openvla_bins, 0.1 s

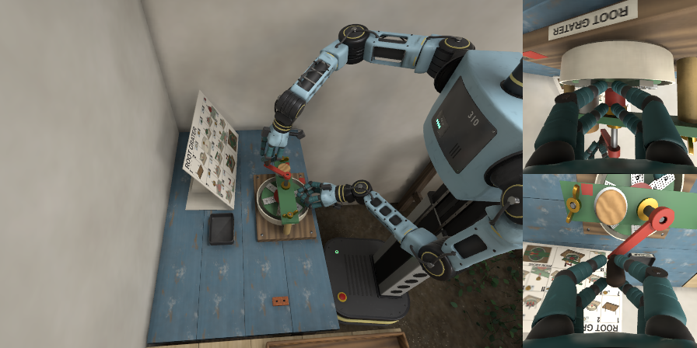R 23 -64 983, -29 62 73, 15 78 -60, 9, tips 19 -11 131, 19 14 131, -19 15 132, -19 -11 131. L 154 82 1067, -86 9 51, -27 76 -59, 4, tips 19 10 131, 19 -11 131, -19 -9 131, -19 9 131. Base. Camera 959, 2 -61 -79

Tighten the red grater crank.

155 129 129 128 128 128 33 128 130 128 128 128 128 128 128 128 128 126 129 128 128 129 128 128 128 23 128 128 128 128 128 128 128 128 128 128 128 128 128 128 128
